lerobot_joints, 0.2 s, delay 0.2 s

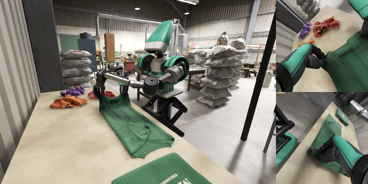R joints 53 45 -46 127 83 -80 -23, 362 -44 926, 0 -1 -100, 0 100 -1, 0, tips 15 34 124, 22 48 125, 3 48 125, -13 47 121, -28 49 109. L joints 79 15 -62 68 89 -76 -45, 560 -43 927, 0 0 -100, 0 100 0, 0, tips 13 -44 123, 23 -54 124, 4 -56 125, -13 -50 121, -28 -52 109. Torso joints 226. Base. Camera 796 945 1268, -47 -83 -29, -87 49 1
{"right_j1.pos": 53.0, "right_j2.pos": 44.8, "right_j3.pos": -45.9, "right_j4.pos": 126.6, "right_j5.pos": 83.4, "right_j6.pos": -80.0, "right_j7.pos": -23.0, "right_grip.pos": 0, "right_thumb_x.pos": 15.4, "right_thumb_y.pos": 34.4, "right_thumb_z.pos": 124.2, "right_index_x.pos": 21.6, "right_index_y.pos": 47.7, "right_index_z.pos": 124.8, "right_middle_x.pos": 3.5, "right_middle_y.pos": 47.6, "right_middle_z.pos": 125.5, "right_ring_x.pos": -12.8, "right_ring_y.pos": 47.1, "right_ring_z.pos": 121.5, "right_little_x.pos": -28.0, "right_little_y.pos": 48.9, "right_little_z.pos": 109.1, "left_j1.pos": 79.1, "left_j2.pos": 14.9, "left_j3.pos": -61.7, "left_j4.pos": 68.1, "left_j5.pos": 89.1, "left_j6.pos": -76.5, "left_j7.pos": -44.9, "left_grip.pos": 0, "left_thumb_x.pos": 13.3, "left_thumb_y.pos": -43.7, "left_thumb_z.pos": 122.8, "left_index_x.pos": 22.6, "left_index_y.pos": -53.8, "left_index_z.pos": 124.5, "left_middle_x.pos": 4.3, "left_middle_y.pos": -55.9, "left_middle_z.pos": 125.4, "left_ring_x.pos": -12.9, "left_ring_y.pos": -50.2, "left_ring_z.pos": 121.5, "left_little_x.pos": -28.0, "left_little_y.pos": -51.7, "left_little_z.pos": 109.1, "t1.pos": 226.4, "forward.pos": 0.0, "left.pos": 0.0, "turn_left.pos": 0.0}

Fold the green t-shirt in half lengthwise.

{"right_j1.pos": 53.8, "right_j2.pos": 43.7, "right_j3.pos": -46.3, "right_j4.pos": 126.4, "right_j5.pos": 83.1, "right_j6.pos": -80.5, "right_j7.pos": -22.1, "right_grip.pos": 0, "right_thumb_x.pos": 20.3, "right_thumb_y.pos": 73.3, "right_thumb_z.pos": 104.3, "right_index_x.pos": 17.7, "right_index_y.pos": 26.5, "right_index_z.pos": 113.3, "right_middle_x.pos": 5.2, "right_middle_y.pos": 36.4, "right_middle_z.pos": 119.2, "right_ring_x.pos": -12.8, "right_ring_y.pos": 47.1, "right_ring_z.pos": 121.5, "right_little_x.pos": -27.8, "right_little_y.pos": 49.6, "right_little_z.pos": 109.1, "left_j1.pos": 79.4, "left_j2.pos": 15.4, "left_j3.pos": -61.3, "left_j4.pos": 68.3, "left_j5.pos": 89.5, "left_j6.pos": -77.2, "left_j7.pos": -45.0, "left_grip.pos": 0, "left_thumb_x.pos": 20.1, "left_thumb_y.pos": -76.1, "left_thumb_z.pos": 104.0, "left_index_x.pos": 19.7, "left_index_y.pos": -37.3, "left_index_z.pos": 116.4, "left_middle_x.pos": 4.9, "left_middle_y.pos": -44.2, "left_middle_z.pos": 120.1, "left_ring_x.pos": -12.9, "left_ring_y.pos": -50.7, "left_ring_z.pos": 121.4, "left_little_x.pos": -28.0, "left_little_y.pos": -51.6, "left_little_z.pos": 109.1, "t1.pos": 226.3, "forward.pos": 0.0, "left.pos": -0.1, "turn_left.pos": 0.0}
